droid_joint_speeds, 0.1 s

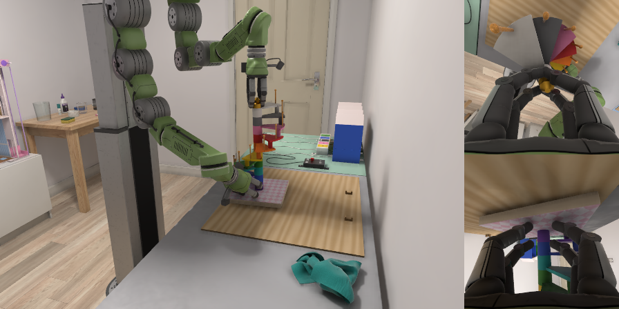R joints 23 -1 17 58 85 -105 -164, 468 -147 833, 20 76 -61, -97 26 0, 29, tips 17 -21 146, 18 24 145, -18 22 146, -18 -22 146. L joints -36 7 79 29 63 -152 -146, 471 -86 1121, 0 0 -100, 41 -91 0, 0, tips 20 5 142, 18 -1 140, -18 -5 145, -18 5 146. Torso joints 835. Base. Camera 761 -1157 1310, -32 89 -31, 94 33 -1

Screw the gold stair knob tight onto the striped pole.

[0.00, -0.05, 0.04, 0.06, 0.01, -0.03, 0.04, 0.78, 0.000, 0.000, 0.000, 0.000, 0.000, 0.000, 0.000, -0.011, 0.001, 0.000, 0.011, 0.001, -0.01, -0.06, 0.00, 0.10, 0.03, -0.04, -0.22, 1.00, 0.003, 0.094, 0.038, 0.000, -0.118, 0.051, 0.000, -0.156, 0.076, 0.000, 0.160, 0.074, 0.000, 0.000, 0.000, 0.00]
